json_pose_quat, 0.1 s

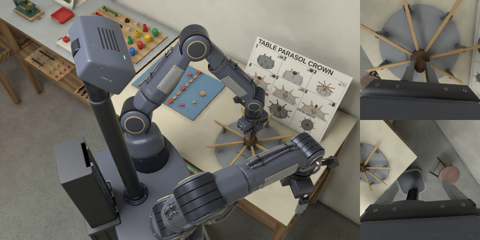R 404 -262 331, 0 0 -100, -15 -99 0, 110. L 472 98 101, 0 0 -100, 98 21 0, 26. Base. Camera 3 -648 1364, 15 59 -80, 94 -34 -8
{"right": {"position": [0.404, -0.262, 0.331], "rotation": [0.002, -0.997, 0.077, 0.000], "gripper": 0.110}, "left": {"position": [0.472, 0.098, 0.101], "rotation": [0.003, 0.627, 0.779, 0.000], "gripper": 0.026}, "base": [0.000, 0.000, 0.000]}

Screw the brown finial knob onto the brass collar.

{"left": {"position": [0.472, 0.098, 0.096], "gripper": 0.016}}
